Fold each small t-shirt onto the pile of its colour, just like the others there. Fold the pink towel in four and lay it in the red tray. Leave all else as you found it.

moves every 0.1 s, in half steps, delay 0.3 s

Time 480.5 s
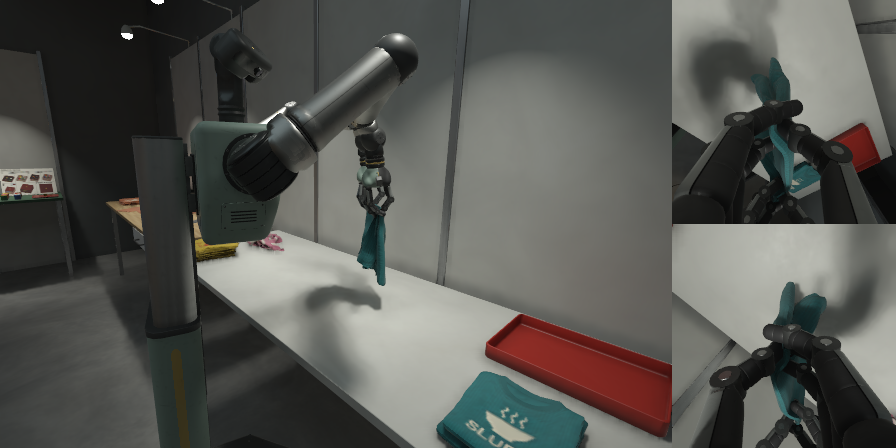C513 R538548508513599509401514491003t500492644i523490641m500513647r477502646e528454428 L535548540515599495598486509005t500502642i523508641m500479647r477491647e458467575

R556498478502474497500 L527498472500474496500e527486465
R552498481501474498500 L524498473502476497500e526484462
R543498484501478498500 L519498477501478498500e525492468
R530498490501486498500 L513498482501484498500e518498478
R515498495499494497500 L505498492
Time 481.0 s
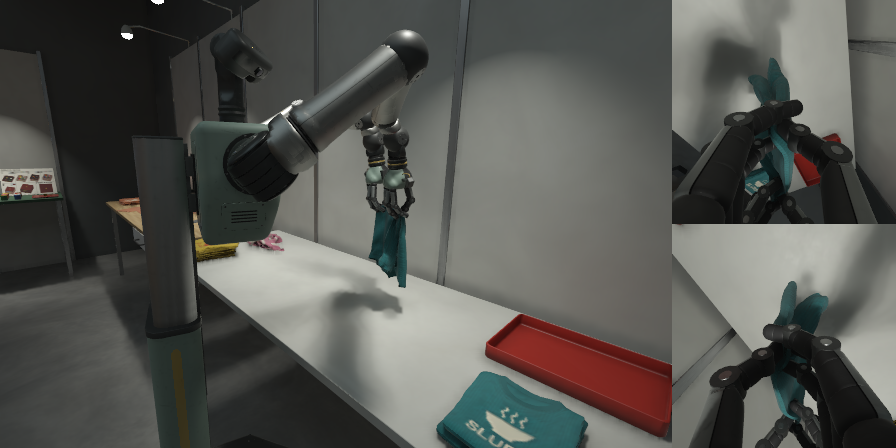C513 R556548502513598513408516465003t500492644i523490641m500513647r477502646e530455421 L544548533518598501592483536005t500501642i523508641m500479647r477491647e466464567

hold
L494498501498500499500
hold
hold
hold
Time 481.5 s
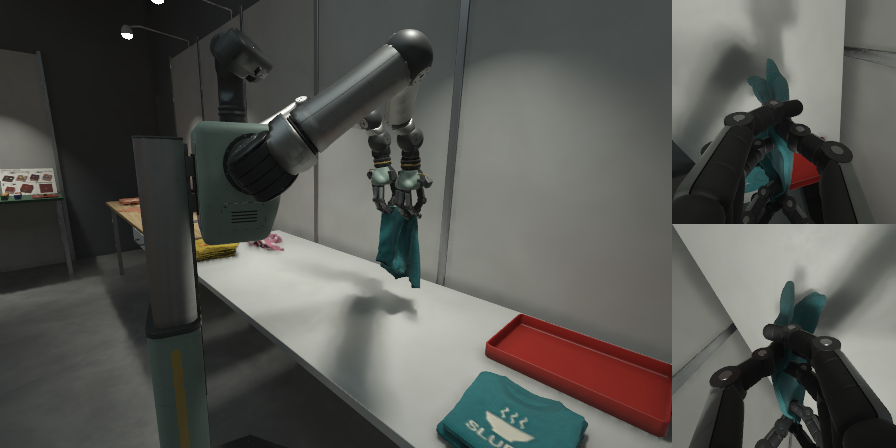C513 R560549501513598514411517458003t500493644i523490641m500513647r477502646e531455420 L546548531519598502589482542005t500501642i523508641m500479647r477491646e468464564

hold
hold
hold
hold
hold
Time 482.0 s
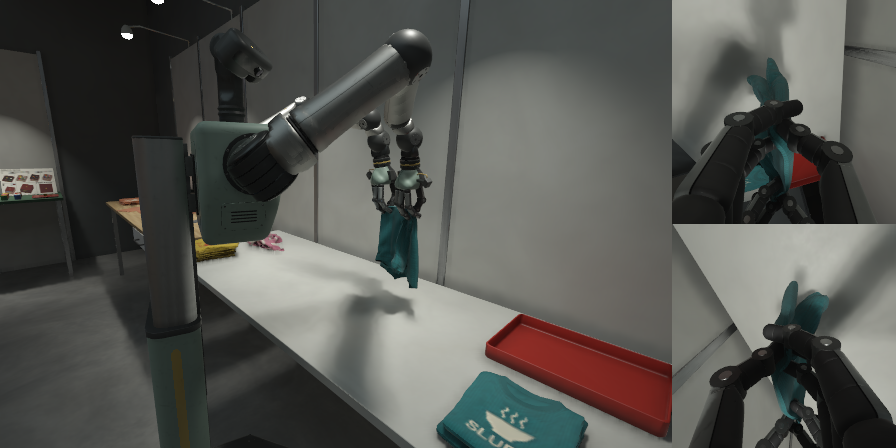C513 R560548501513598514411517459003t500493644i523490641m500513647r477502646e531455420 L546548531519598502589482542005t500501642i523508641m500479647r477491646e468464564

hold
hold
hold
hold
hold
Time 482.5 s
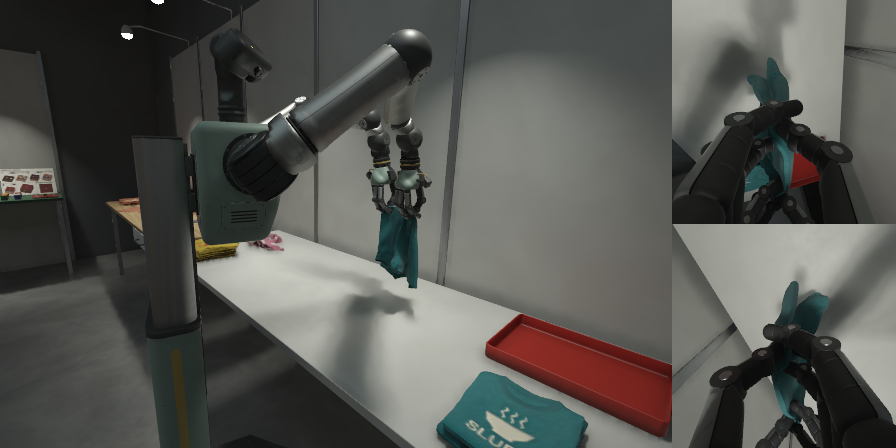C513 R560548501513598514411517459003t500493644i523490641m500513647r477502646e531455420 L546548531519598502589482542005t500501642i523508641m500479647r477491646e468464564

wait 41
B500497501
B499492502
B498485504
B498479505
B497472507
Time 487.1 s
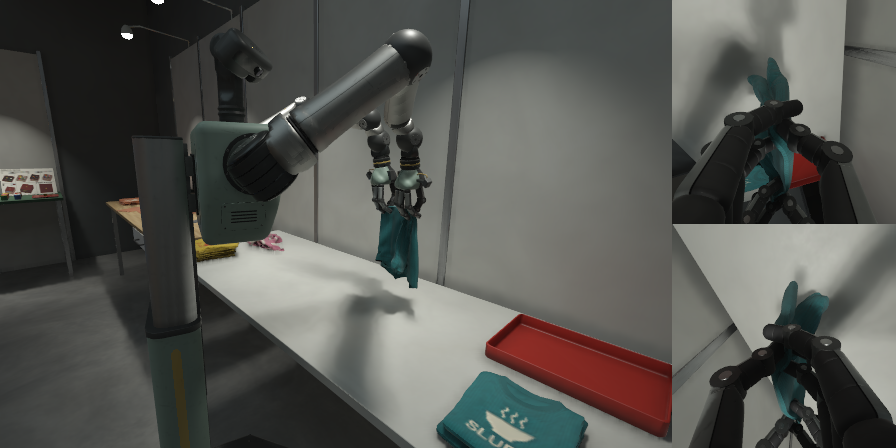C513 R560548501513598513411517458003t500493644i523490641m500513647r477502646e531455419 L546548531519598501589482542005t500501642i523508641m500479647r477491646e468464563

B496466508
B496459510
B496454512
B495449513
B494445514
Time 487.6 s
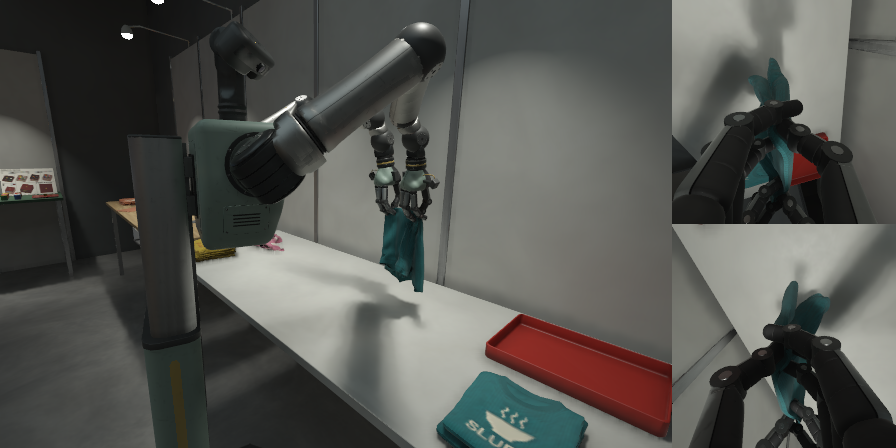C513 R564548489513598514412518456003t500493644i523490641m500513647r477502646e538455407 L550548518519598502588482545005t500501642i523508641m500479647r477491646e470464549

B494441515
B494436516
B494434516
B494432517
B494429518
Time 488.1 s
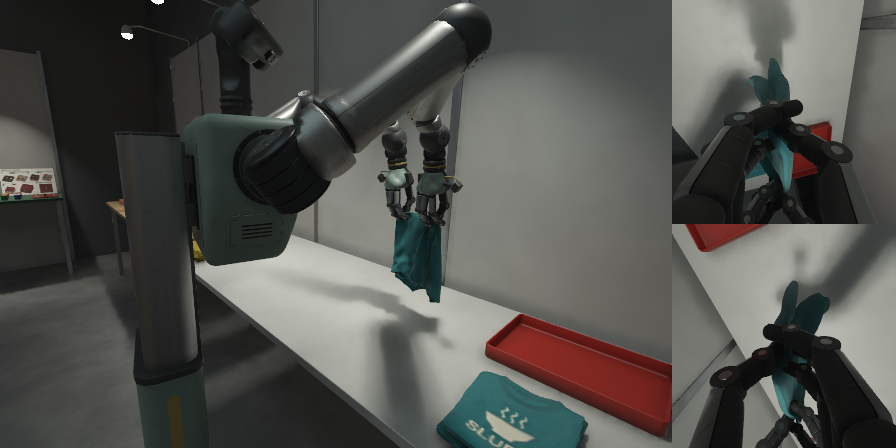C513 R572548471512598514414517452003t500493644i523490641m500513647r477502646e551455384 L556548499519598503585482549005t500501642i523508641m500479647r477491646e476464523

B493428518
B493428518
B493428518
B493429518
B493430518
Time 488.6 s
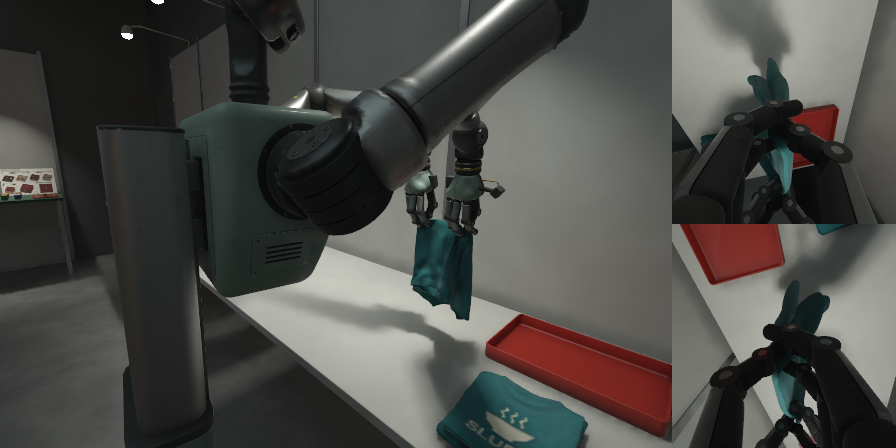C513 R586549442511598515418517446003t500493644i523490641m500513647r477502646e569455357 L568548469519598504582482555005t500501642i523508641m500479647r477491646e485464490

B494432517
B494435517
B494439516
B495442515
B495445513
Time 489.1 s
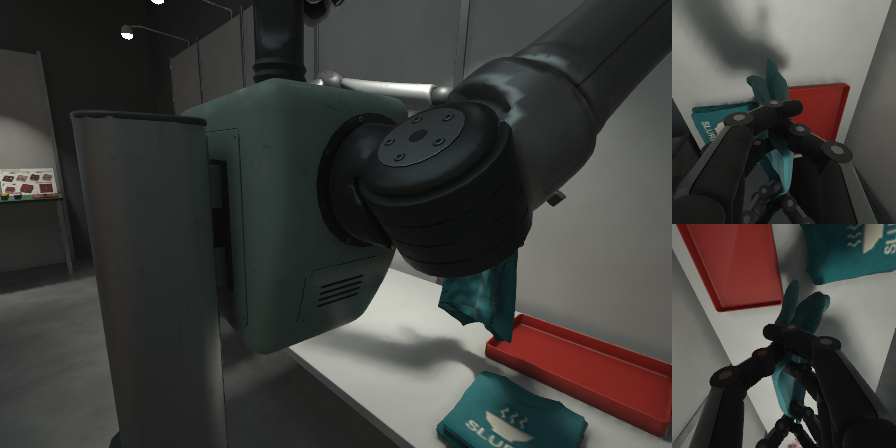C513 R599548419510598516421518441003t500493644i523490641m500513648r477502646e589455332 L579548445518598506578482560005t500501642i523508641m500479647r477491646e496464459

B495450512
B495456511
B496461510
B497467509
B498474507
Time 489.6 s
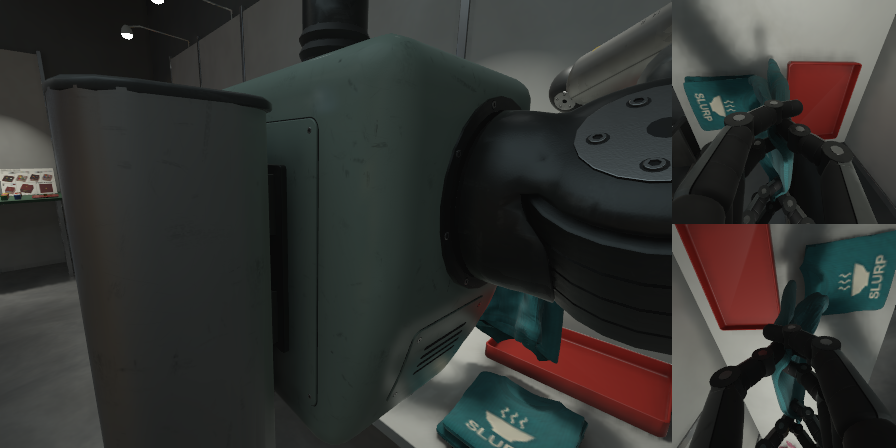C513 R611549401509598517425517437003t500493644i523490641m500513648r477502646e605455314 L590548425518598507575482564005t500501642i523508641m500479647r477491646e506464436

B498480505
B498487503
B499493502
hold
hold
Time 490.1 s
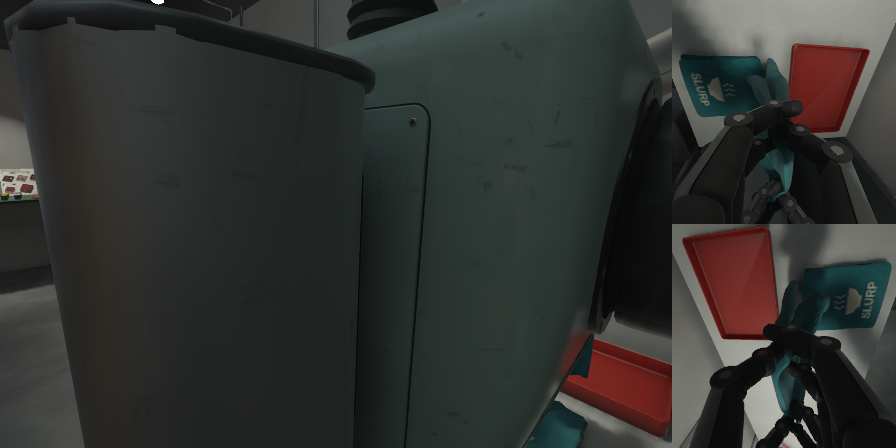C513 R618549392508598517426517435003t500493644i523490641m500513648r477502646e613455306 L596548416518598507573482566005t500501642i523508641m500479647r477491646e511464425

hold
hold
hold
hold
hold
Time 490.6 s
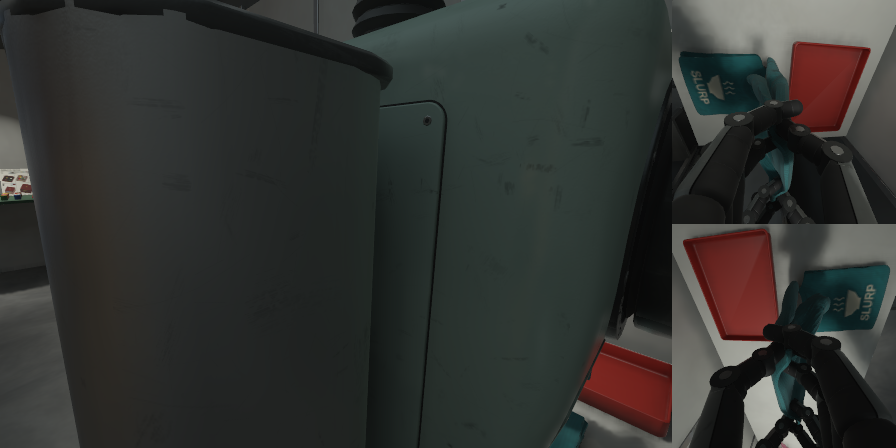C513 R617548392508598517427517434003t500493644i523490641m500513648r477502646e613455305 L595548416518598507573482566005t500501642i523508641m500479647r477491646e511464425

hold
hold
hold
hold
hold
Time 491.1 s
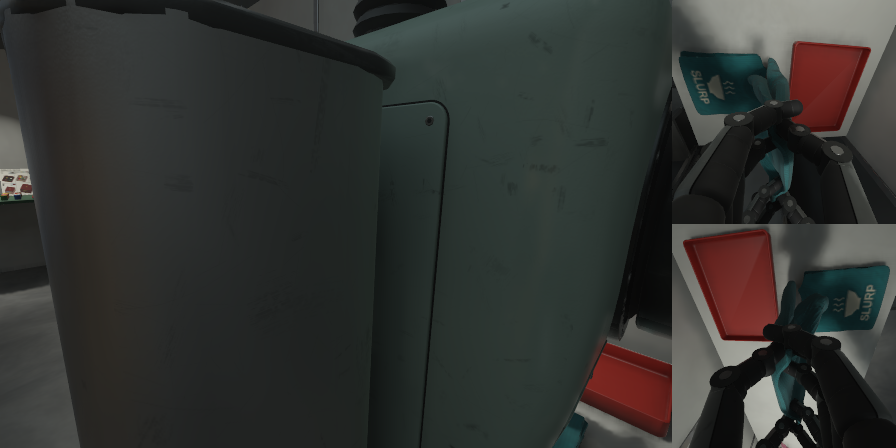C513 R617548391508598517426517434003t500493644i523490641m500513648r477502646e613455305 L596548416518598507573482566005t500501642i523508641m500479647r477491646e511464425

hold
hold
hold
hold
hold
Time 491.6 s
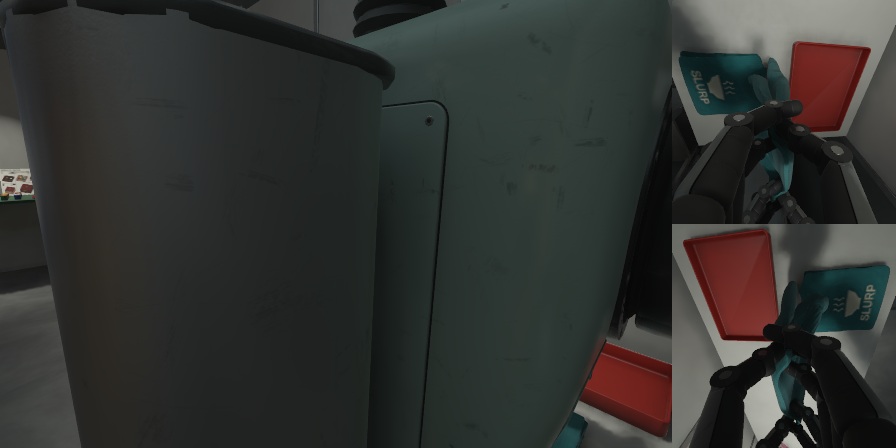C513 R618548391508598517426517434003t500493644i523490641m500513648r477502646e613455305 L596548416518598507573482566005t500501642i523508641m500479647r477491646e511464425

hold
R502504501502500497500 L502504501502500497500
R510510504505500496500 L508510503503500495500
R515518507507498493500 L512518507507500493500
R519522507510498492500 L518522509508498491500
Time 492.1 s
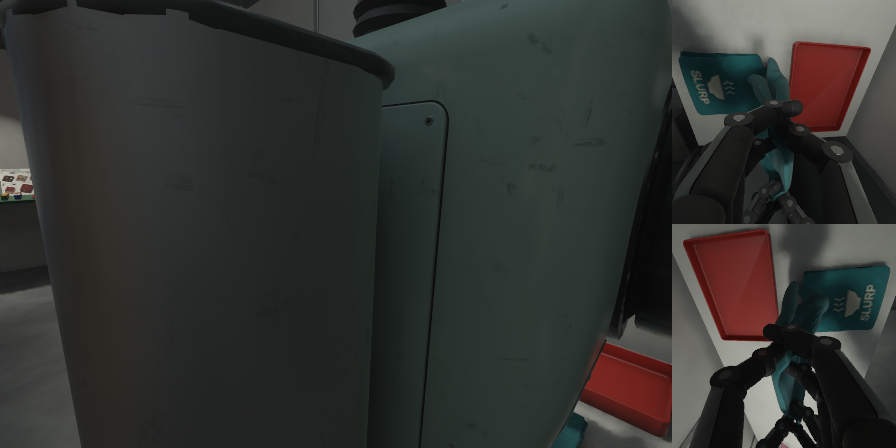C513 R618549392509598517427519435003t500493644i523490641m500513648r477502646e613455305 L596549416519598508573481566005t500501642i523508641m500479647r477492646e511464425

R517526506511498490500 L516526508509498489500
R517526506511500490500 L515526507509500489500
R513526506509500489500 L511526505509500489500
R511528505509498489500 L508528505509500489500
R508530503511498490500 L507530504507500488500
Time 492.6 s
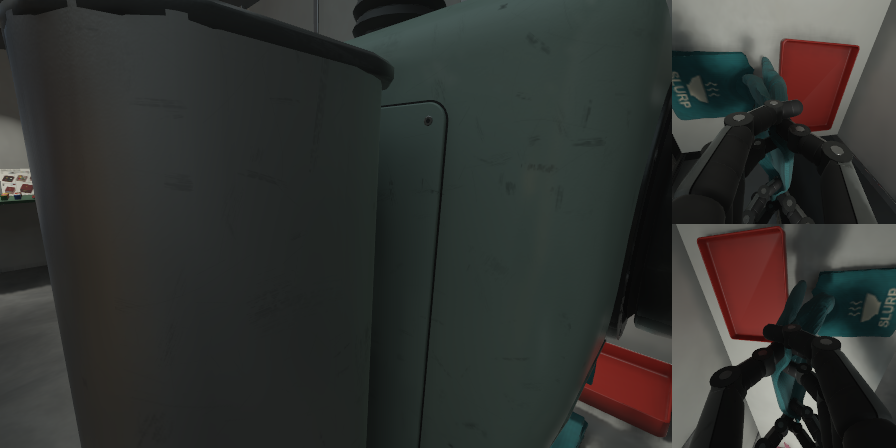C513 R623555394516595525429529436003t500493644i523490641m500513648r477502646e616459305 L601555418526595515571471564004t500501642i523508641m500479647r477492646e512467426

R506530501511498490500 L505530503507498488500
R506532501509500489500 L502532501509498489500
R504534500508500491500 L502532501510500492500
R503534499508500491500e521538504 L502534501508500491500
R501532498508500491500 L501532498508498491500
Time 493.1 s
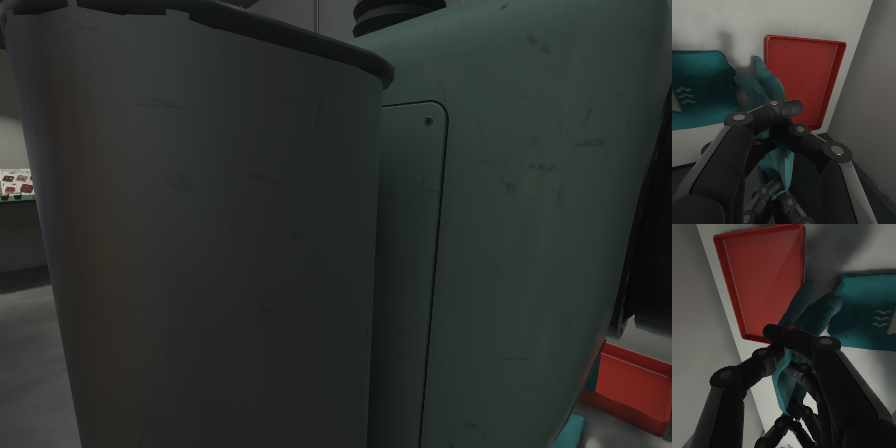C513 R626564396525591534433541438003t500493644i523490641m500513647r477502646e619463305 L603564420535591522567459562004t500501642i523508641m500479647r477492646e513472429

R501532498507500493500 L499532497507498493500
R498528496507498493500e516532501 L496528495507500493500e509514501
R492526490506498494500e521540497 L490526494504500493500e506510501
R487524487505500496500e515532498 L484524488503500495500e505512503
R481522481505500496500 L480524483505500496500
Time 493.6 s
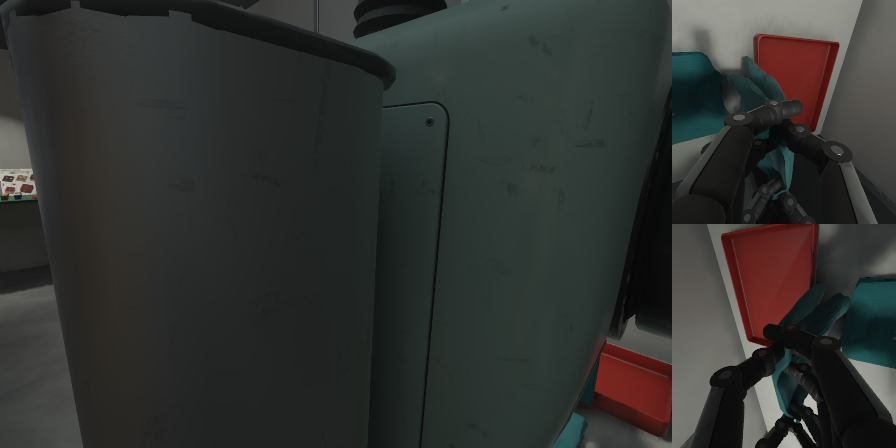C513 R627572396530587539436549440003t500493644i523490641m500513647r477502646e623471306 L604572420541587528563451560004t500501642i523508641m500479647r477492646e515477429

R476522478503500495500 L476522478505500496500
R475520475503500495500 L474520477503500495500r500512495
R474520477 L473518479502500497500
R474518477504500498500 L473516479502500497500
R476514478 L476514478
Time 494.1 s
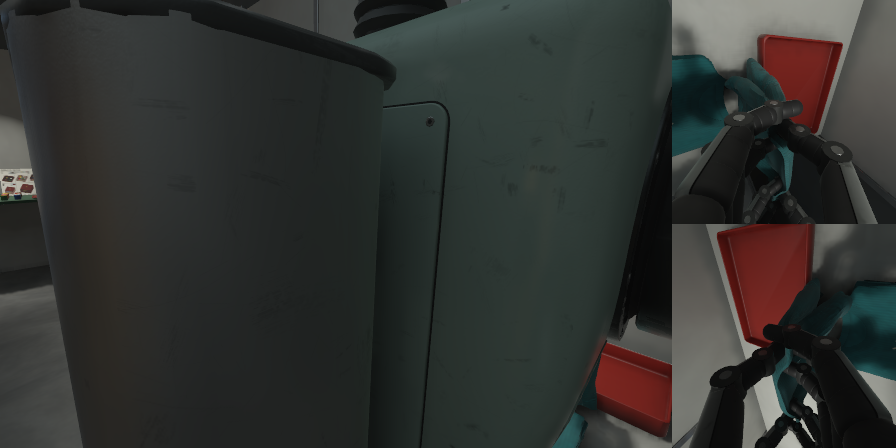C513 R622579392534584543439554442003t500493644i523490641m500513647r477502646e626476305 L600579416545584531561446557004t500501642i523508641m500479647r477492646e516479430

R477512476501502498500 L474514477
R477510476 L474512477503500499500
R474510477501500498500 L473510479
R474510477 L473510476
R474510477 L474510477
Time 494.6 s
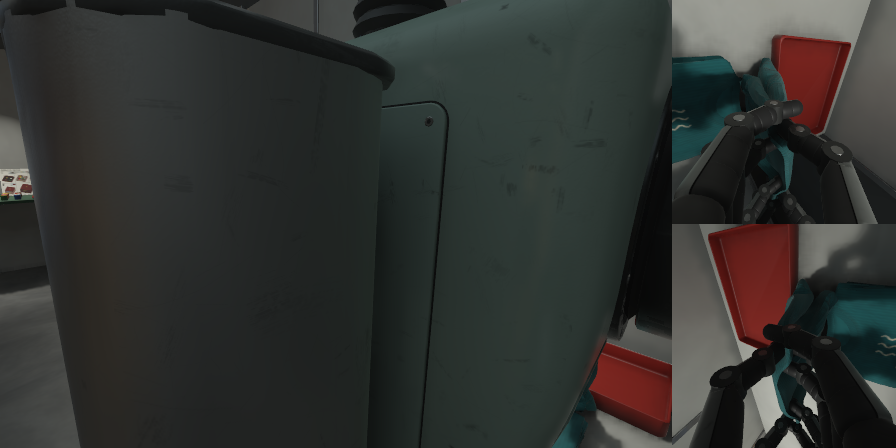C513 R616584386536582544440556444003t500493644i523490641m500513647r477502646e626478306 L594583410546582532560444557004t500501642i523508641m500479647r477492646e518481430

R476510478e495502511 L477510481
R485506486 L484506488501500498500
R494502494
L497498498
hold
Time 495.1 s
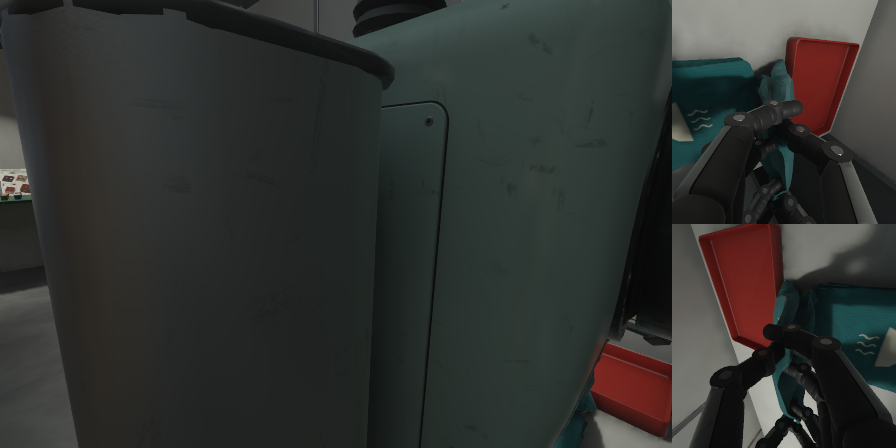C513 R610587380536582545440557444003t500493644i523490641m500513647r477502646e626479308 L587586404547582533560443556004t500501642i523508641m500479647r477492646e520482429

R499498497501500498500
hold
Le506486490
L498500499e514460474
Le518446460
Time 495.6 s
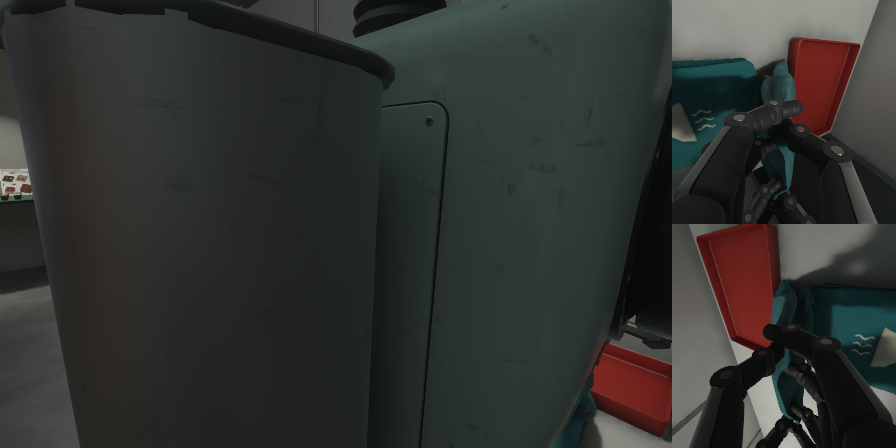C513 R610587380536582545440557444003t500493644i523490641m500513647r477502646e626479308 L587586404547582533560442556004t500501642i523508641m500479647r477492646e520482429

Le520444453
Le521444447
Le521448444
R493502493 L490502494e518468457
R483508485 L481508486e515490476
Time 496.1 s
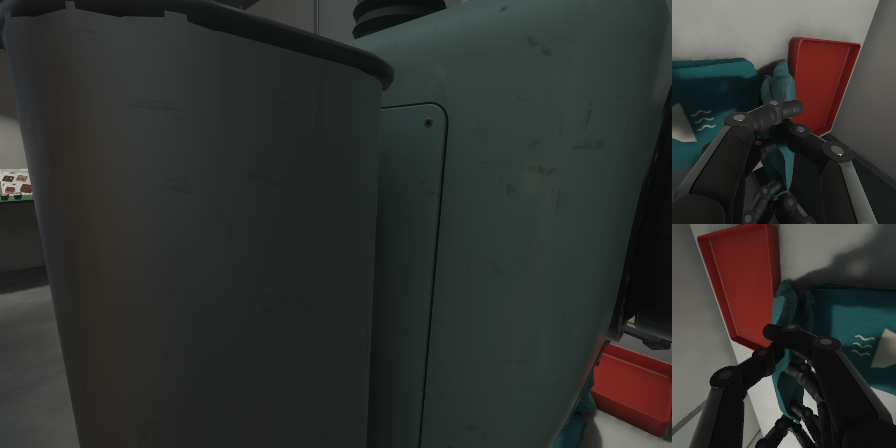C513 R610587380536582545440557444003t500493644i523490641m500513647r477502646e626479308 L588587404547581533560442556004t500501642i523508641m500479647r477492646e525469417

R478512479 L477512481
R474514477 L475514480
R476514478 L475516480
R476516478 L474516477
R476516478 L476516478
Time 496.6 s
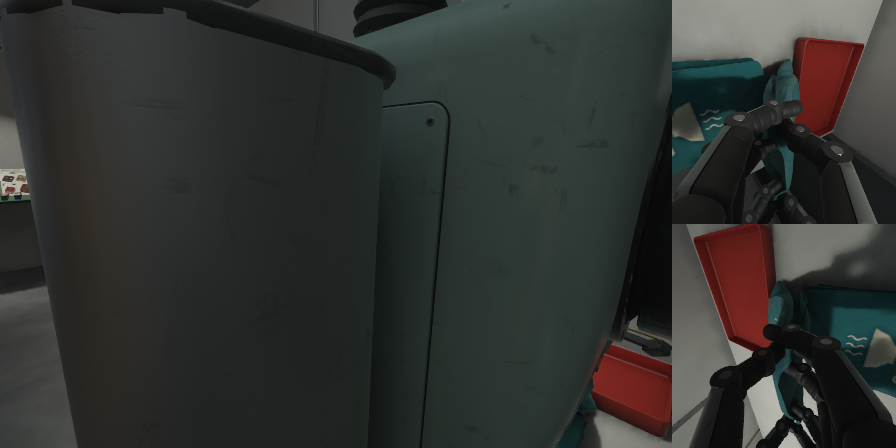C513 R606589376536582545440557444003t500493644i523490641m500513647r477502646e625480310 L584589400547581533560442556004t500501642i523508641m500479647r477492646e530465410

R476516478 L478516479
R478516479 L475516480
R478516479499500502500 L475516480499498502500
R478518479 L477518481
R479518480497500501500e504532509 L478518479499500502500
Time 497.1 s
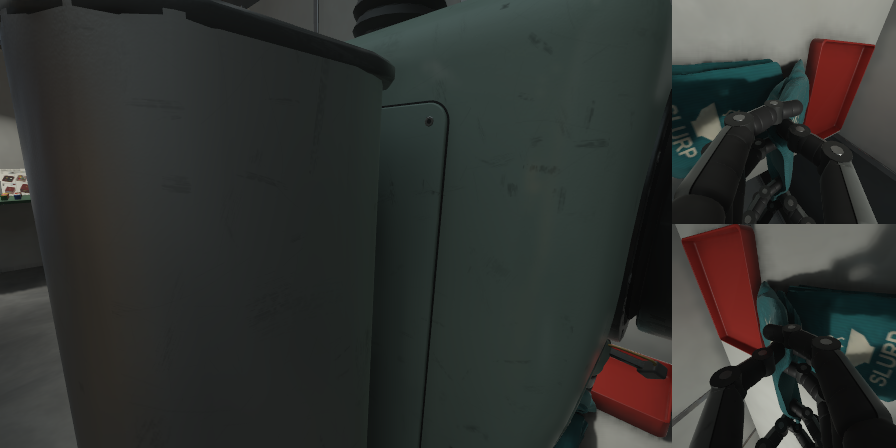C513 R600594371536582545440557444003t500493644i523490641m500513647r477502646e624484315 L578594395547581533560442556004t500501642i523508641m500479647r477492646e535469407

R479518480e508540505 L477518481499500502500
R479518480499502502500 L478518482499500502500
R478518479 L477520481499500502500
R477520481499500502500 L475520480499500502500e516518489
R478518482497500501500 L477518481497500501500e515516488
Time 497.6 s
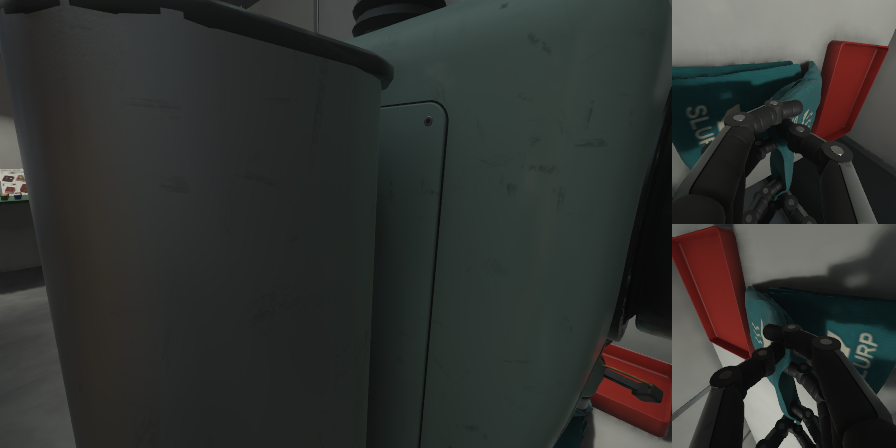C513 R594599366535583544439555443003t500493644i523490641m500513647r477502646e624491318 L572599390546583532561444557004t500501642i523508641m500479647r477492646e540474404

R478518479496500502500 L477518481496500502500
R478518479 L478518482
R479520480498500503500 L478520482498500503500
R479520480496500502500 L477520481498500503500
R479520480496500502500 L477520481498500503500
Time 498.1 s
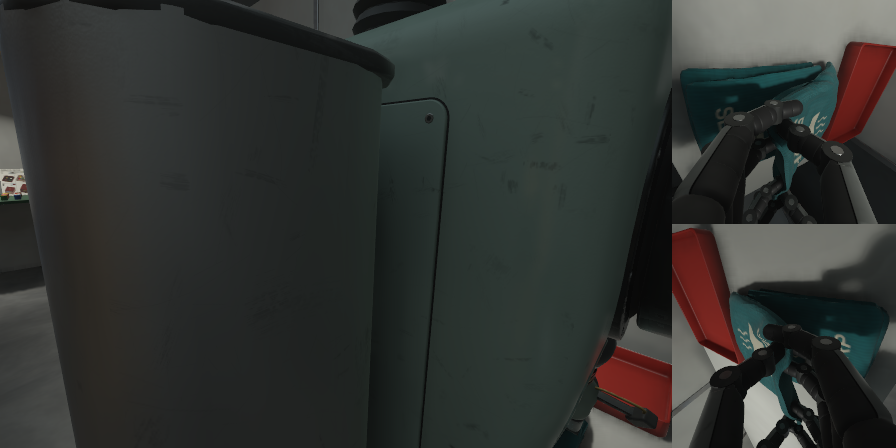C513 R589604361533584542438553442003t500493644i523490641m500513648r477502646e622496323 L567604385544584531562447558004t500501642i523508641m500479647r477492646e544479400

R477518481498500503500 L477520481496498502500
R478518479498502503500 L478518482496498502500
R478518479496500502500 L477518481498500503500
R478518479496500502500 L477518481498500503500
R481514481 L480516483498500503500
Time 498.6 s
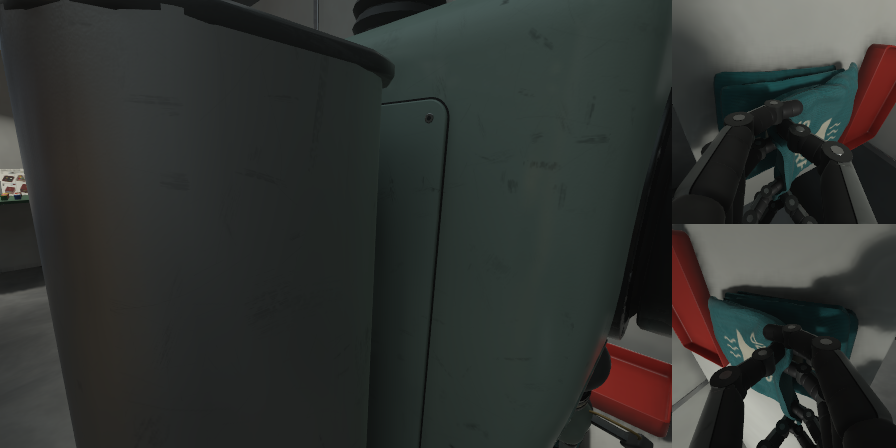C513 R584610356531586540437550441003t500493644i523490641m500513648r477502646e620502327 L562610380542586528563450560004t500501642i523508641m500479647r477492646e548486398

R485512486499500502500 L483512485
R491506492 L489506491497500501500
R496502495
hold
hold
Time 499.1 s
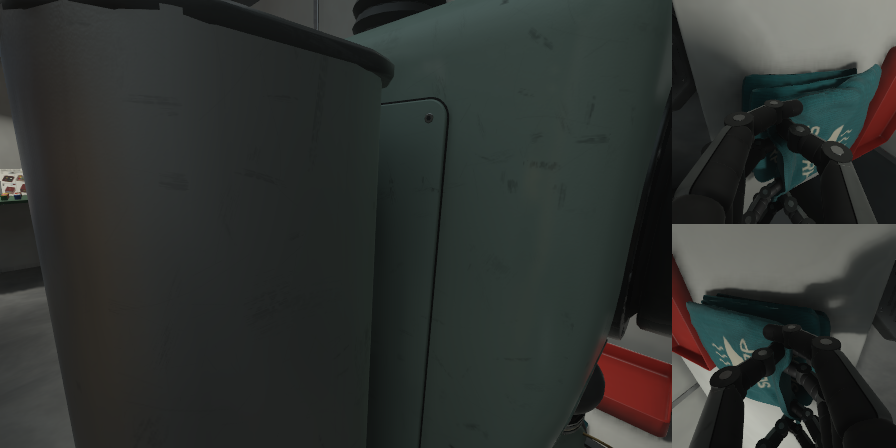C513 R579615352529588538436547439003t500493644i523490641m500513648r477502646e618507330 L557615375540588527564453560004t500501642i523508641m500479647r477492646e550490395

hold
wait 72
L495500497
L494502494e504500490
Le503498492
hold
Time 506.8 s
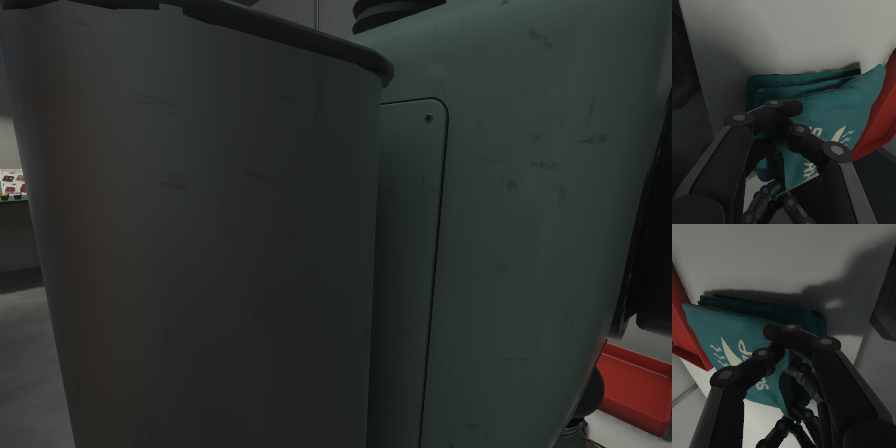C513 R579615352529588538436547439003t500493644i523490641m500513647r477502646e618507330 L557615375540588526564453561004t500501642i523508641m500479647r477492646e550491395

hold
hold
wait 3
Re519526477
Re531546462
Re529554457
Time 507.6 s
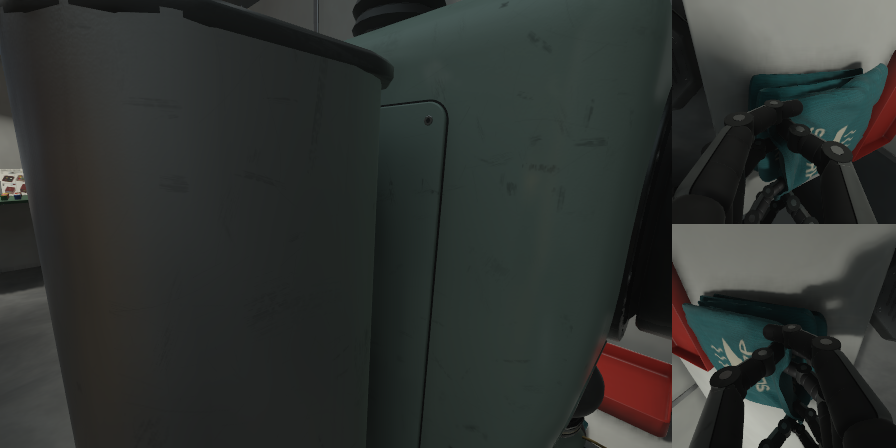C513 R579615352529588538436547439003t500493644i523490641m500513647r477502646e618507330 L557615375540588526564453560004t500501642i523508641m500479647r477492646e551490394

R498498499500502500500e525554459
R498500496t500513492i500506502m500488495r500495496e517544468 L497500498t500491493i500495502m500511496r500507496
R496500495t500496499i500515504m500501498r500510500e511530479 Lt500509500i500480505m500502498r500494499
R493502496500500500500t500480501i500536506m500513499r500524501e506518487 L495502497499500502500t500522503i500467506m500493500r500485500e494506513
R492502495499502502500t500476501i500530504m500516499r500520500 L493504496t500528503i500473503m500490500r500484500e492512524
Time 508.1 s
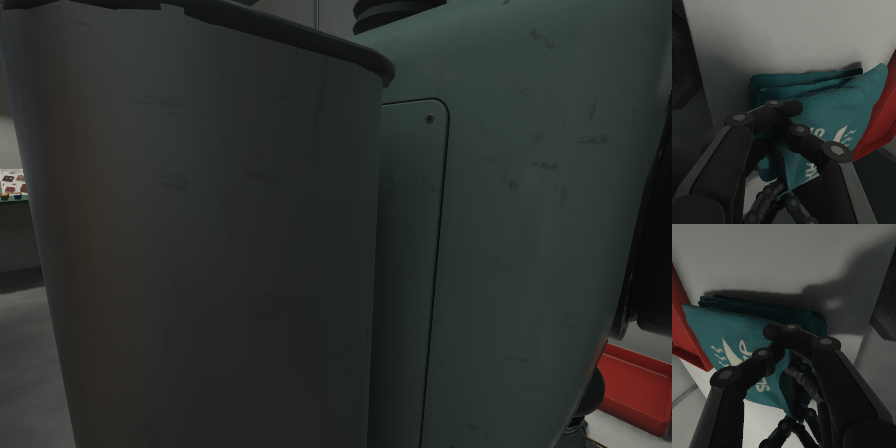C513 R579615351529588538435547440003t500493644i523490641m500513647r477502646e624519321 L557615375540588526564453560004t500501642i523508641m500479647r477492646e551491394

R491504492t500477502i500522502m500515500r500518500 L494504494499502502500t500527502m500490501r500482501e491518525
R491502492499500502500t500488501i500513500m500508500 L494502494t500515500i500488500m500495500r500489500e492514524
R491504492497500501500t500495500m500503500 L494502494t500506500r500494500e492518524
R493504493497502501500t500499500 L494504494499500502500r500499500e490520527
R492504495e496496507 L494504494i500498500e488518523
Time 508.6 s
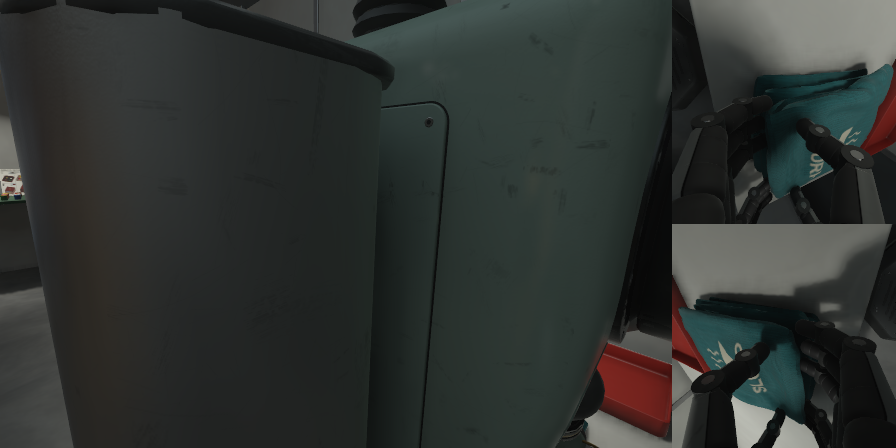C513 R578616350528589537435545440043t500469645i523526647m500530646r477528646e624522320 L555616374538589525566455560043t500531645i523475646m500470647r477471647e550494397

R492502495499502502500e496488510 L494504494e492518521
R493502493e496486510 L494504494498502499500e491518522
R497498498e503500495 L498498499500500500500e497500505
hold
R500498500
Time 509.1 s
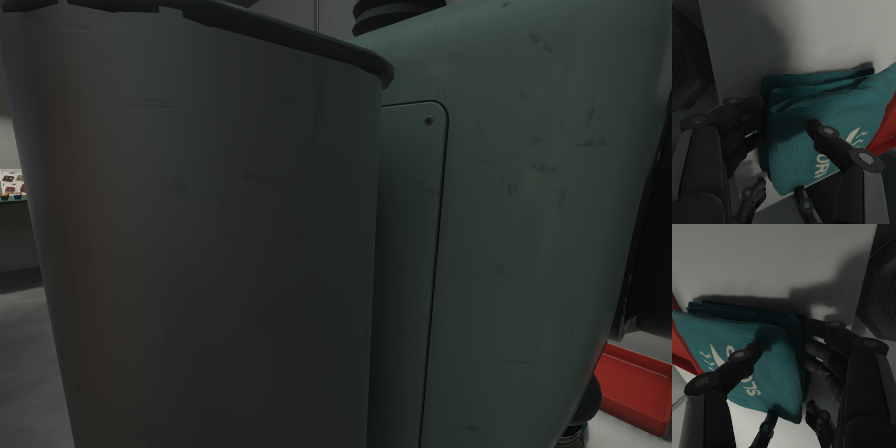C513 R577618348527590535433544440045t500468645i523530647m500530646r477530647e622521323 L554618372538590524567456560044t500532645i523470646m500470646r477470646e548499402

hold
hold
hold
hold
hold
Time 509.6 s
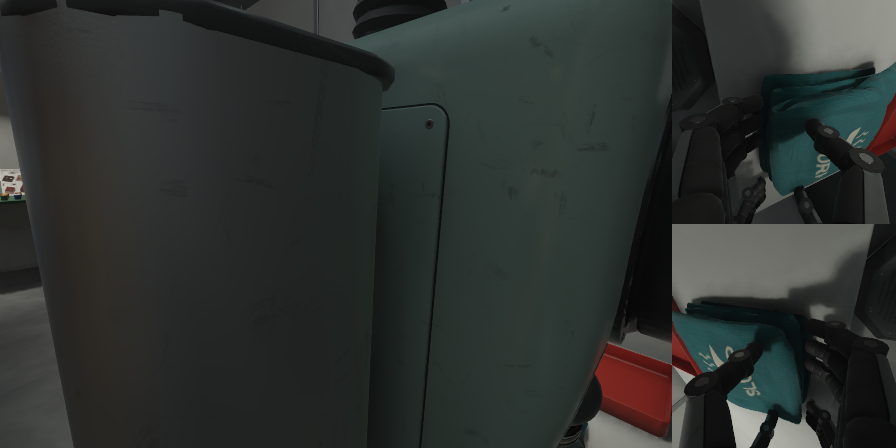C513 R577617348527590535433544440045t500468645i523530647m500530646r477530647e623522322 L555617373537590524566456560044t500532645i523470646m500470646r477470646e548498402

hold
R499488497e505486496 L494490501497500501500e485496521
R501476494499498502500e511464490 L493478507496500502500e470490545
R505464492497498505500e520438479 L492464514495502504500e454478566
R508456491493500507500e524422470 L489456517492502505500e443462568
R513450491492500509500e524416461 L491450518493500507500e442450563
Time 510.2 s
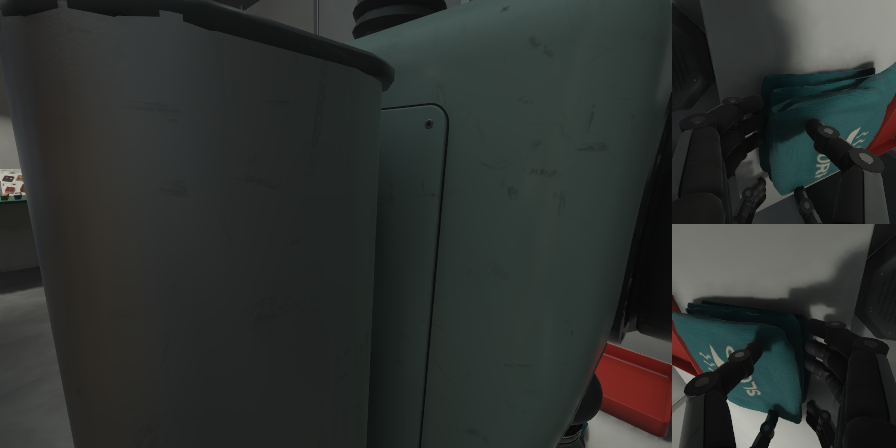C513 R578615348526590535433543439045t500468645i523530647m500530646r477530647e623518322 L554615373537590523567457561044t500532645i523470646m500470646r477470646e546497406

R514450492492500509500e525428449 L494448517492500509500e439446552
R516450493490500508500 L497450517492500509500
R517452496490500508500 L497452517494500510500
R517452499491502506500 L497452520494498510500
R519452500491502506500 L499452521494498510500
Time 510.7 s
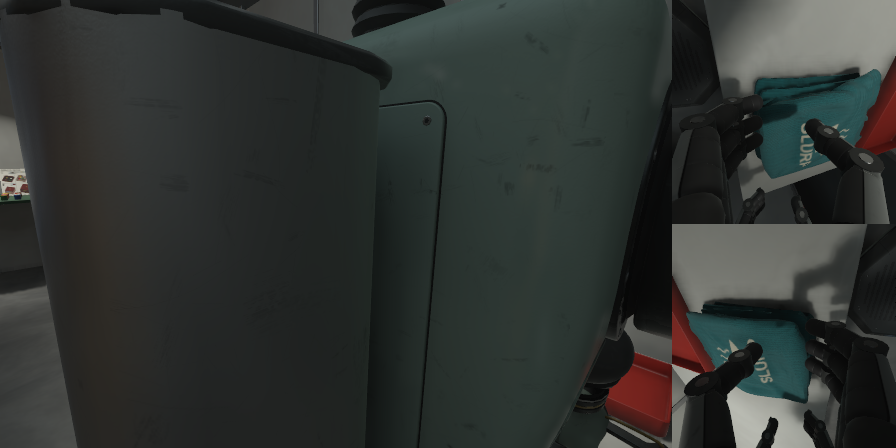C513 R581604346521593529431535437045t500468645i523530647m500530646r477530647e629498311 L553604378531594517570465563044t500532645i523470646m500470646r477470647e531484421

R518452502491500506500 L499452521495500508500
R520452503491500506500 L502454520495500508500
R521454504492502505500 L505454522496500510500
R523454505492502505500 L506454525496500510500
R525456506491500504500 L507456526496500510500e456468506
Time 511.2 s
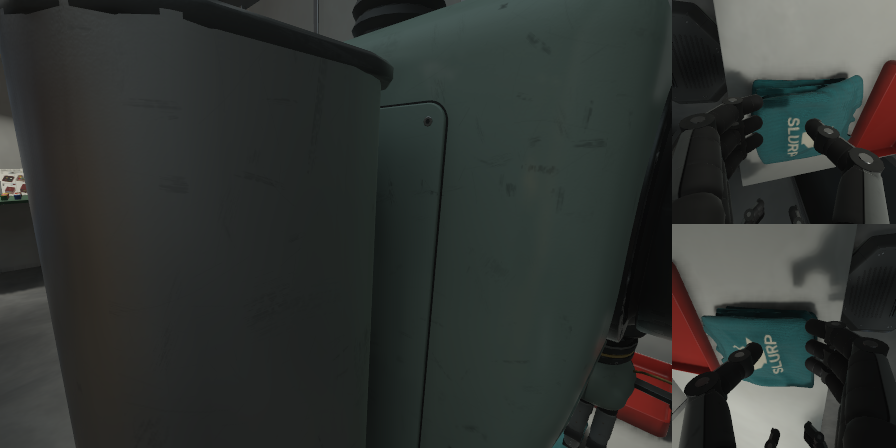C513 R586591346514597521429525435045t500468645i523530647m500530646r477530647e633488297 L553591383523597512572475565044t500532645i523470646m500470646r477470647e515473428

R525456509491500504500e494466475 L509456527496498510500
R524456510491500506500 L511456528496498510500
R523456512491500506500e491464480 L512456526496500510500
R526456514492502505500e484454488 L514456527497500508500
R526458514491502504500 L515458528497498508500
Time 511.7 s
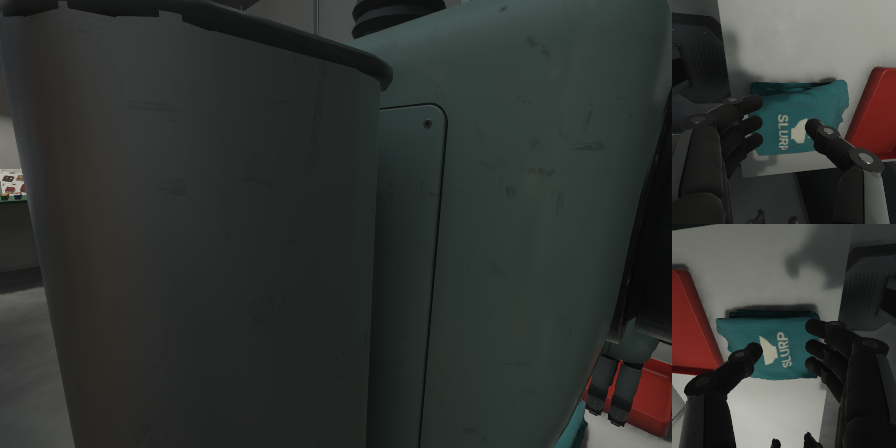C513 R594578348509599512427515433045t500468645i523530647m500530646r477530647e632479289 L555578391513599508573485566044t500532645i523470646m500470646r477470647e504465429

R521466511493500503500 L511468524496500507500
R515476510496500502500 L508478517497500505500
R508488505 L504488509
hold
hold
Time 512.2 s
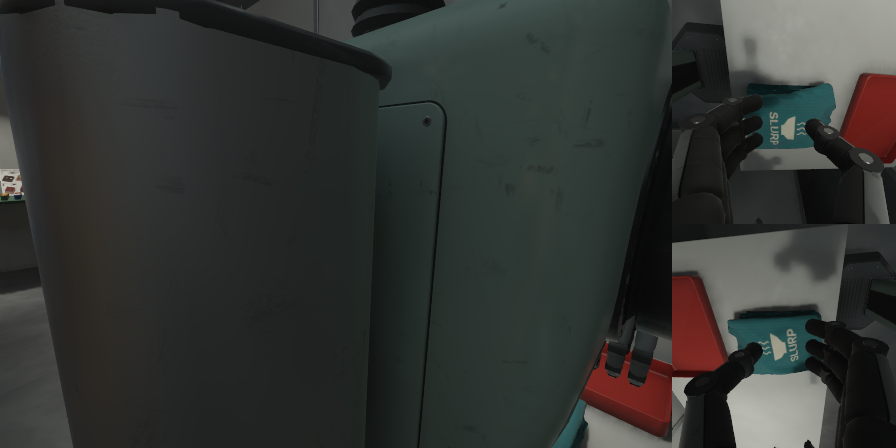C513 R601569352506600506426508433045t500468645i523530647m500530646r477530647e629471286 L559569398506600504574493567044t500532645i523470646m500470646r477470647e499461429

R497498498
L498498499
hold
R498500499
R497500501 L497500501
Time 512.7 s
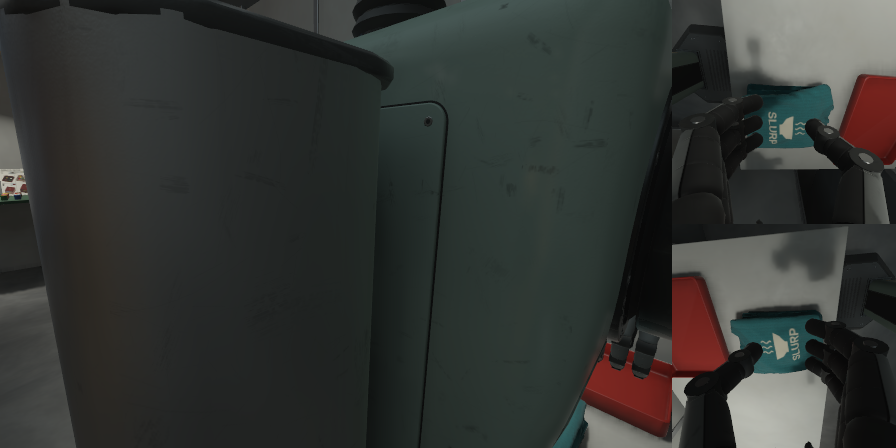C513 R601568352506600505426508433045t500468645i523530647m500530646r477530647e629471286 L559568398506600505574493567044t500532645i523470646m500470646r477470647e499461429

hold
hold
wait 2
B501502500
B502506501
B504510503
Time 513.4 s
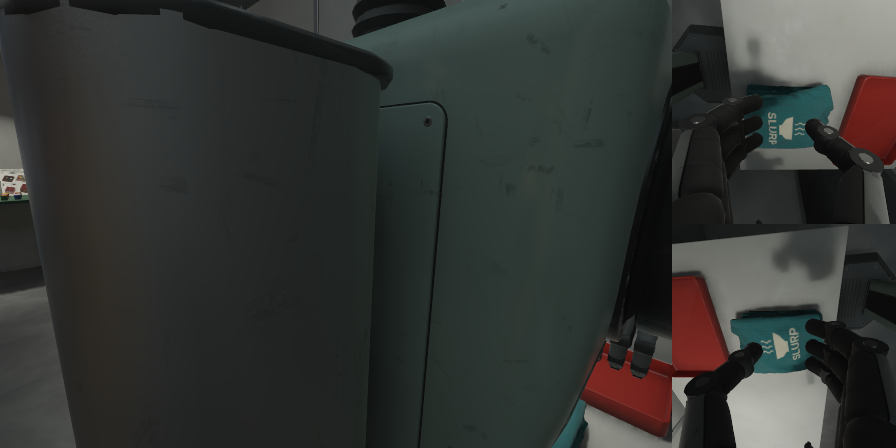C513 R601568352506600506426508433045t500468645i523530647m500530646r477530647e629471287 L559568399506600505574493567044t500532645i523470646m500470646r477470647e498461429

B505514504
B507519504
B508523505
B509526506
B511530508
